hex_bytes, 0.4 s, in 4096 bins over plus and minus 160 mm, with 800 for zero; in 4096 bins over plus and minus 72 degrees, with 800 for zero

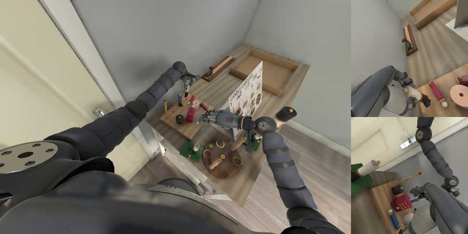R 205 537 322, -20 86 46, -93 -32 19, 96, tips 15 -12 123, 21 106 124, 4 106 125, -13 107 122, -28 104 102. L 82 549 619, -1 100 2, -51 1 -86, 18, tips 15 -30 124, 24 -63 125, 6 -63 125, -10 -40 59, -21 -40 54. Base. Head 17 56. Camera 696, 0 83 56, 100 0 0

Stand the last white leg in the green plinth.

800800800800800800000800800800800800800800800800800800800800800800A399CC5198CE6BB851FA180D7BE7DA7F582D7EF7FE81C7F48017F47F97F87E77EB800800800800800
